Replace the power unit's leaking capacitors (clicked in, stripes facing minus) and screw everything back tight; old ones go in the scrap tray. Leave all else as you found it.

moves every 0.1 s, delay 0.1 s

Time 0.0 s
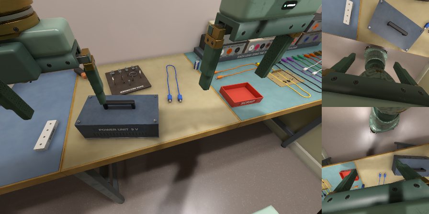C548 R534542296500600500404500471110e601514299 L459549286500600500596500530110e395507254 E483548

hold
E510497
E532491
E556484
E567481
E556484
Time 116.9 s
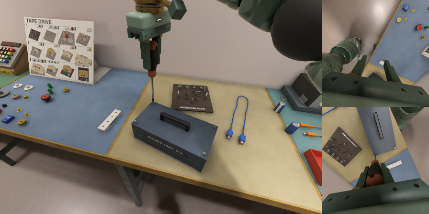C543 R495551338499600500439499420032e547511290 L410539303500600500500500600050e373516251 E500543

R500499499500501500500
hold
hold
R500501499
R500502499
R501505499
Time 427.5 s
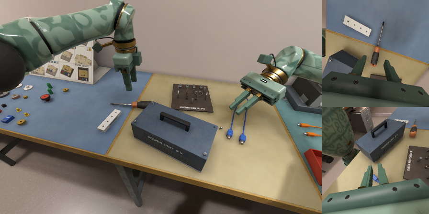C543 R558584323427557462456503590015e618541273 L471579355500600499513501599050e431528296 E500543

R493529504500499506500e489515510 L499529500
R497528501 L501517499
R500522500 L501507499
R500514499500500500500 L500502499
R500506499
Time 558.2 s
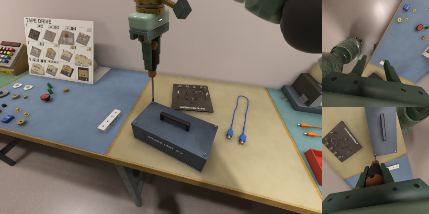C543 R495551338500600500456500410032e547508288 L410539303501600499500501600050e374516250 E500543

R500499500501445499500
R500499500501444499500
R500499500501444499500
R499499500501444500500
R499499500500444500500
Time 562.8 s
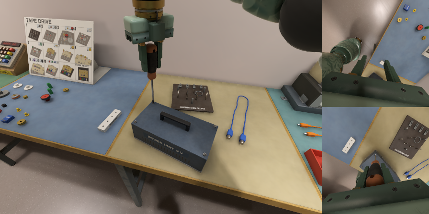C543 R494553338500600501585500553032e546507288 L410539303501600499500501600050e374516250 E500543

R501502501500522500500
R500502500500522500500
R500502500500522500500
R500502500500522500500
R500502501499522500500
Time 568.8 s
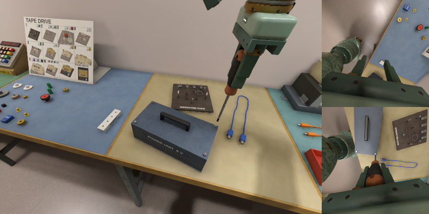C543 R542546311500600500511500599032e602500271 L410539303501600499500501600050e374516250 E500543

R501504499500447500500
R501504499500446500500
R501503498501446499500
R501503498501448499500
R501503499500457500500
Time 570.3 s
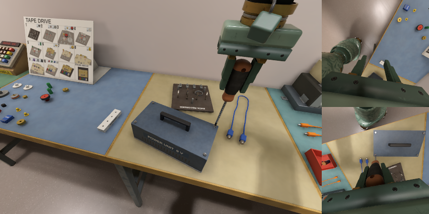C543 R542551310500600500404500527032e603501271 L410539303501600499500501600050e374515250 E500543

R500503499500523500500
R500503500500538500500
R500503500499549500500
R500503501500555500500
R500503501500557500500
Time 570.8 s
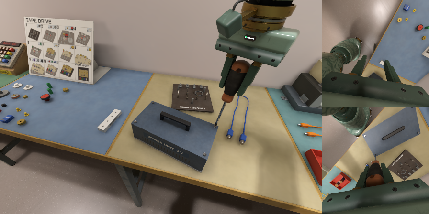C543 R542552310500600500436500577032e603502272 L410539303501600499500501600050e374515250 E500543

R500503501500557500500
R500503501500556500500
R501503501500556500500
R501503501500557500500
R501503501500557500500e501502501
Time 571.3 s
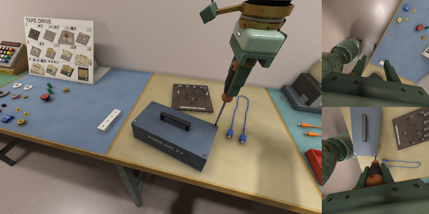C543 R542552311500600500531500595032e603503273 L410539303501600499500501600050e374515250 E500543

R501503501500557500500
R501503500500557500500
R502503500500557500500
R502503500500557500500
R502503500499556500500
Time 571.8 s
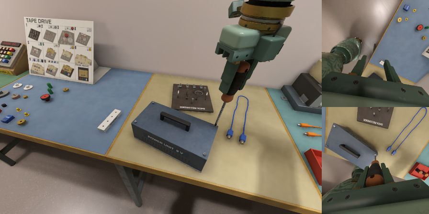C543 R542552311500600500597500524032e604505273 L410539303501600499500501600050e374516250 E500543

R501503500499556500500
R501503500499557500500
R501503499500557500500
R502503499500557500500e503502499
R502503499499557500500
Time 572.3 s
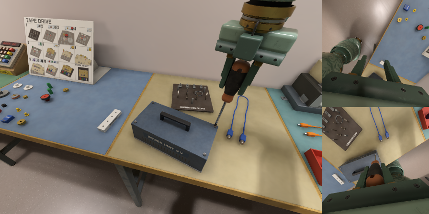C543 R542552311500600501572501431032e604507274 L410539303501600499500501600050e374516250 E500543

R501503499499557500500
R501503499499557500500
R501503499499554500500
R501503499499545500500
R500502499500534500500
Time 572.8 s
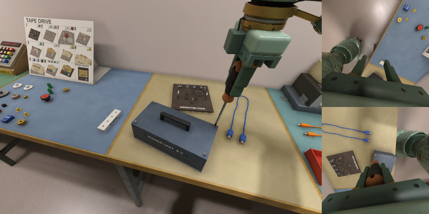C543 R543552311500600500483500402032e605508275 L410539303501600499500501600050e374516250 E500543

R500498499500519500500
R500494499500505500500
R500493500500490500500
R500496499500477499500
R501499500500462499500
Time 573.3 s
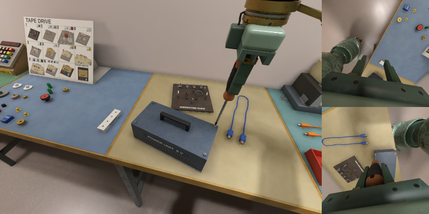C543 R542550310500600500470500404032e605508275 L410539303501600499500501600050e374516250 E500543

R501499501501451500500
R500499501501446500500
R500499500500444500500
R499499500500444500500
R499499500501444500500
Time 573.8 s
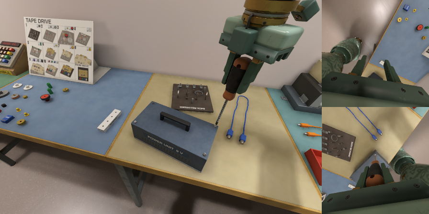C543 R543550311500600500548500412032e604506274 L410539303501600499500501600050e374515250 E500543

R499499500501444500500
R500499499501444500500
R499499499501444500500e498494497
R499500499501444500500
R499500500500445499500
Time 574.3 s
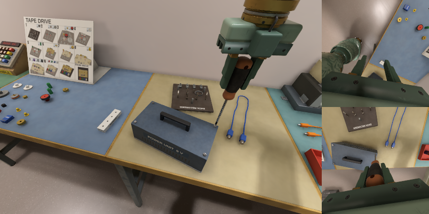C543 R542550311500600501600500505032e604504273 L410539303501600499500501600050e374515250 E500543

R499499500500445499500
R499499499500444500500
R500499498501444500500
R500499498501444500500
R500499499500444500500
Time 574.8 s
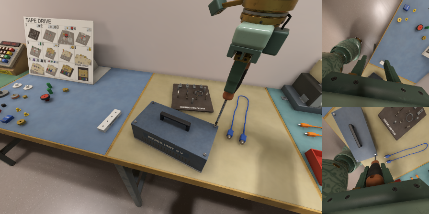C543 R542550311500600501550499587032e603503272 L410539303501600499500501600050e374515250 E500543

R500500499500444500500
R500500499500444500500
R500499498501444500500e499495497
R500498498501444500500
R501499498501444500500
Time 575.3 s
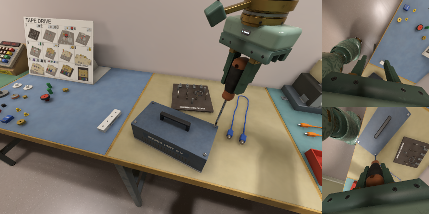C543 R542550310500600500462500592032e603502271 L410539303501600499500501600050e374515250 E500543

R501500499500446499500
R501500500500455499500
R500499499500467500500
R500499499500482500500
hold
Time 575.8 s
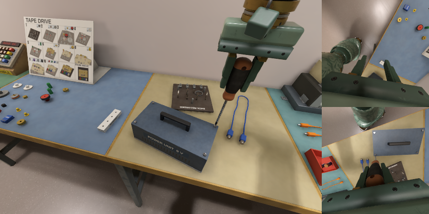C543 R542550310500600500404500529032e603501271 L410539303501600499500501600050e374516250 E500543

hold
hold
R500500499
R500502500
R500505500
R501507500500502500500
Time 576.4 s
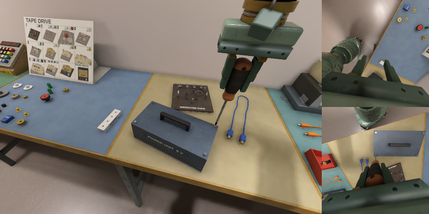C543 R542550310500600500404500527032e603501271 L410539303501600499500501600050e374516250 E500543

R501505499500511500500
R500503500500523500500
R500503500500538500500
R500503500500549500500
R500503500500555500500
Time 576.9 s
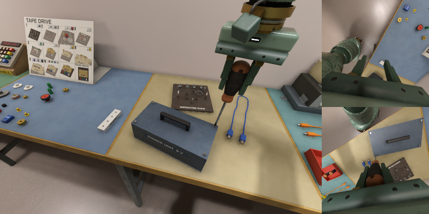C543 R542552310500600500417500555032e603503272 L410539303501600499500501600050e374516250 E500543

R500503501500557500500
R500503501499557500500e500501501
R500503501500556500500
R501503500500556500500
R501503501500557500500
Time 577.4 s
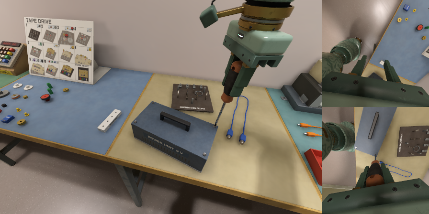C543 R542552311500600500501500600032e603503273 L410539303501600499500501600050e374516250 E500543

R501503501500557500500
R501503501500557500500
R501503500500557500500
R501503500500557500500
R501503500500556500500
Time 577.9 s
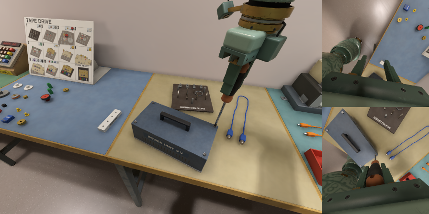C543 R542552311500600500585500552032e604505273 L410539303501600499500501600050e374516251 E500543

R501503501499556500500
R501503500499557500500e501503501
R501503500500557500500
R501503499500557500500
R501503500500557500500
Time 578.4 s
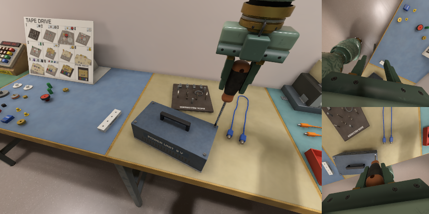C543 R542552311500600500594500465032e604506274 L410539303501600499500501600050e374516250 E500543

R501503500499557500500
R501503500499556500500
R501503499500556500500
R501503499500555500500
R501503499500546500500
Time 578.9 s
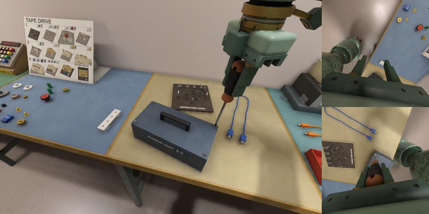C543 R542552311500600500510500401032e605508275 L410539303501600499500501600050e374515250 E500543

R501502500500534500500
R501498500500519500500
R501494500500505500500
R500493499500490500500e499492496
R500496499501477500500
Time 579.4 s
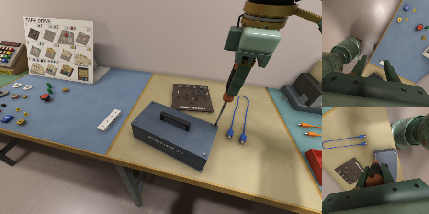C543 R543551310500600500461500408032e605509275 L410539303501600499500501600050e374515250 E500543

R500498500501462500500
R500499500500451500500
R500499501500446499500
R500499500501444499500
R500499500501444500500
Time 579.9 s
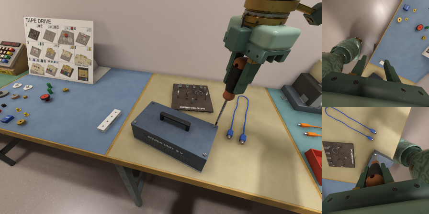C543 R542550311500600500529500404032e604506274 L410539303501600499500501600050e374515250 E500543

R500500500501444500500
R500500500500444500500
R499499499500444500500
R499499499501444500500
R499499499501444500500
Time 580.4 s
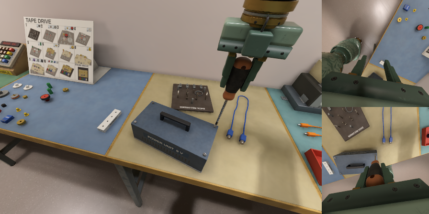C543 R542550311500600500597500474032e604505273 L410539303501600499500501600050e374515250 E500543

R499499499500444500500
R499499499500445500500
R500500499501445500500e499495497
R500500499501444500500
R500499499501444500500
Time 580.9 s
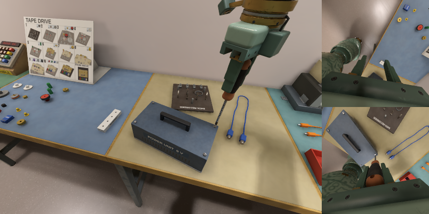C543 R542550311500600500574500568032e603503272 L410539303501600499500501600050e374515250 E500543

R500499499500444500500
R500499499500444500500
R500499499501444500500
R500499498501444500500
R500499498501444499500
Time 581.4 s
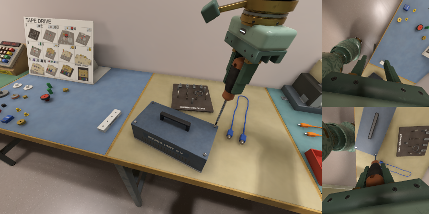C543 R542550311500600500481500598032e603502272 L410539303501600499500501600050e374515250 E500543

R500499499500444499500
R501499499500446499500
R501500499500455500500
R501500499500467500500e501497497
R500500500500482500500
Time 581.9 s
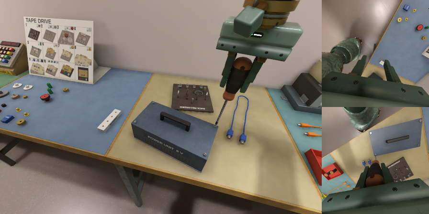C543 R542550310500600500409500542032e603502271 L410539303501600499500501600050e374515250 E500543

hold
hold
hold
R501500499
R500502499
R500505500
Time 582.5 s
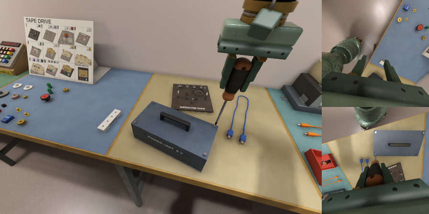C543 R542551310500600500404500527032e603501271 L410539303501600499500501600050e374516250 E500543

R500507500500501500500
R500505499500511500500
R500503500500523500500
R500503500500538500500
R500503500500550500500
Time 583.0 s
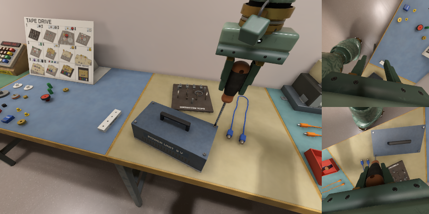C543 R542552310500600500409500542032e603502272 L410539303501600499500501600050e374516251 E500543

R500503500500555500500
R500503501500556500500
R501503501500557500500
R501503501500557500500
R501503500500557500500
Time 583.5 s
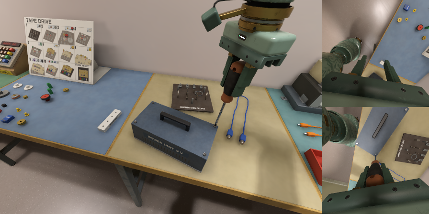C543 R542552311500600500481500598032e603503273 L410539303501600499500501600050e374516251 E500543

R501503500500557500500
R501503501500557500500e500500500
R501503501500556500500
R501503501500556500500
R501503500500557500500
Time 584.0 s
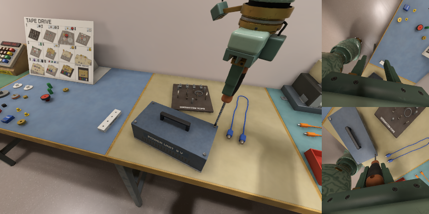C543 R542552311500600500573500568032e604504273 L410539303501600499500501600050e374516251 E500543

R501503500500557500500
R501503500500557500500
R501503500499557500500
R501503500499557500500
R501503500499556500500
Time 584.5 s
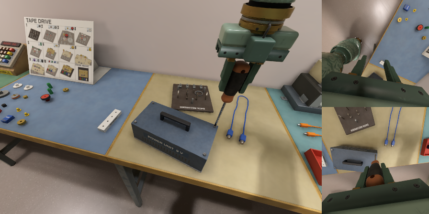C543 R542552311500600500597500474032e604506274 L410539303501600499500501600050e374516251 E500543

R501503500500556500500
R501503500500557500500
R501503500500557500500
R501503500500557500500
R501503499500555500500
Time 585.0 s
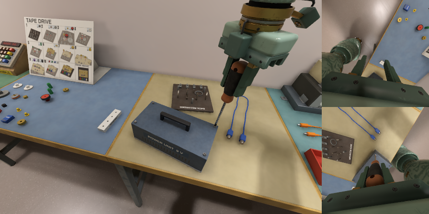C543 R542552311500600500539500408032e604508275 L410539303501600499500501600050e374516251 E500543

R501503499500545500500
R501502500500533500500
R501498500500519500500
R501494500500506500500
R500493500500490500500
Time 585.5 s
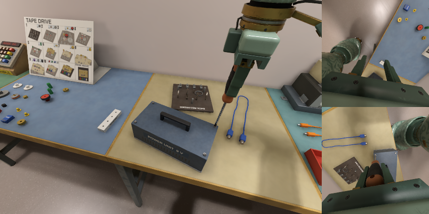C543 R542552311500600500461500408032e605510276 L410539303501600499500501600050e374516250 E500543

R500496499501477500500
R500498499501462500500
R500499500501451500500e499493496
R500499501500446499500
R500499500500445499500
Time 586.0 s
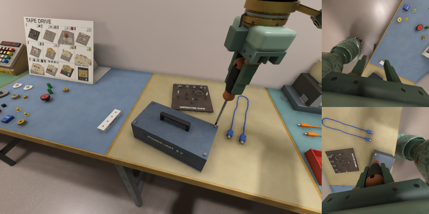C543 R542550311500600501510501401032e604507274 L410539303501600499500501600050e374515250 E500543

R500499500501444500500
R500500499501444500500
R500500499501444500500
R499499500500444500500
R499499500500444500500
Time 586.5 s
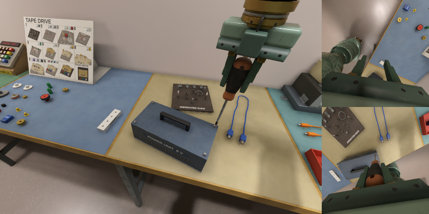C543 R542550311500600501589500455032e604505273 L410538303501600499500501600050e374515250 E500543

R499499499501444500500
R500500499501444500500
R500499499501444500500
R500499499500444499500
R499499499500444499500e499494497
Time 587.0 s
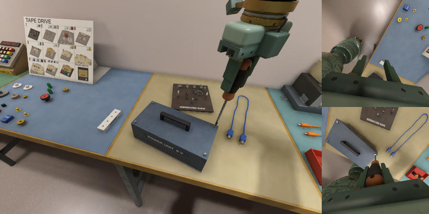C543 R542550311500600500585500552032e604504273 L410539303501600499500501600050e374515250 E500543

R499499499500444500500
R500499499501444500500
R501500499501444500500
R500500499500444500500
R500499499500444500500
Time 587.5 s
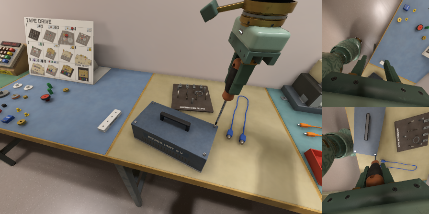C543 R542551311500600501501499600032e603503272 L410539303501600499500501600050e374516250 E500543

R500499499500444500500
R501499499501445500500
R501499499501446500500
R500499499500455499500
R500499499500467499500
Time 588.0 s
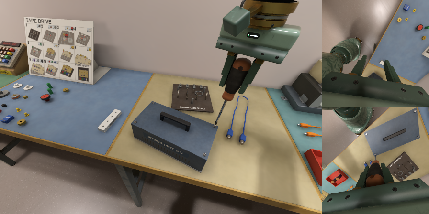C543 R542551311499600501416499555032e604502272 L410539303501600499500501600050e374516250 E500543

R500499499500482500500
hold
hold
hold
R500501499
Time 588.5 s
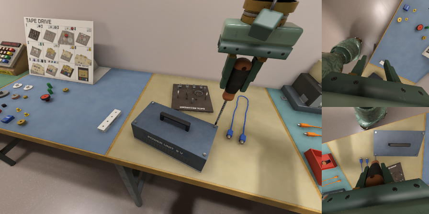C543 R542551310500600500404500527032e603502272 L410539303501600499500501600050e373516250 E500543

R500503499
R500505500
R500506500500502500500
R500505499500511500500e500499499
R500503500500523500500
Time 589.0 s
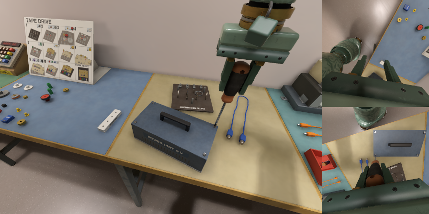C543 R542552310500600500404500530032e604503272 L410539303501600499500501600050e374516250 E500543

R500503500500538500500
R500503500500549500500
R500503500500555500500
R500503501500557500500
R500503501499557500500
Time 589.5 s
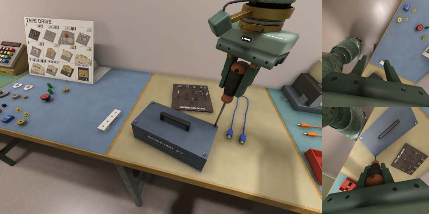C543 R542552310500600500453500588032e604503272 L410539303501600499500501600050e374516251 E500543

R500503501500556500500
R500503500500556500500
R501503500500557500500
R501503501500557500500
R501503501500557500500
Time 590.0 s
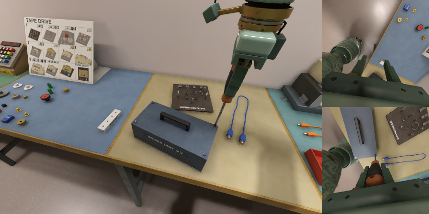C543 R542552311500600500549500587032e604504273 L410539303501600499500501600050e374516250 E500543

R501503501500557500500
R501503501500557500500
R501503500500556500500
R501503500500556500500e501501500
R501503500500557500500
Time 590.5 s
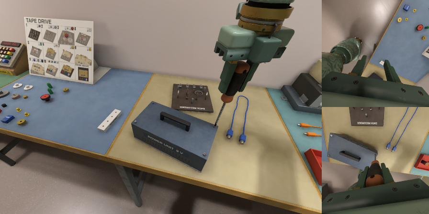C543 R542552311500600500599500514032e604506274 L410539303501600499500501600050e374516250 E500543

R501503500500557500500
R501503500500557500500
R502503500500556500500
R502503500500556500500
R501503500500557500500
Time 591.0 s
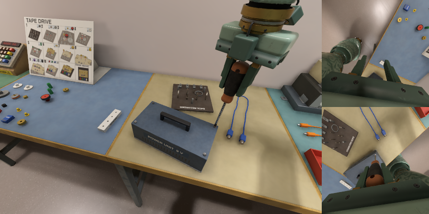C543 R542552311500600500557500418032e605507275 L410539303501600499500501600050e374516251 E500543

R501503500500557500500
R501503500500555500500
R501503500500545500500
R501502500500533500500
R501498500500519500500
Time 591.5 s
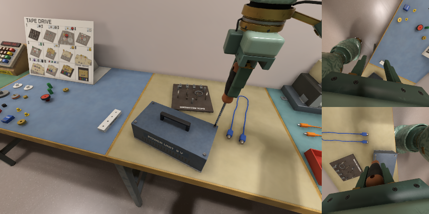C543 R542553311500600500476500403032e605510276 L410539303501600499500501600050e374516251 E500543

R501494500500506500500
R500493499501490499500
R500496499501477499500
R500498500500462500500
R500499501500451500500
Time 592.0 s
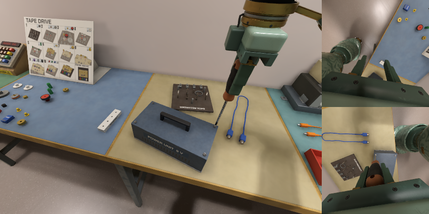C543 R543551311500600500482500402032e605509275 L410539303501600499500501600050e374516250 E500543

R500499500501446500500
R499500499501444500500
R500499500501444500500
R500499500501444499500
R499499500500445499500
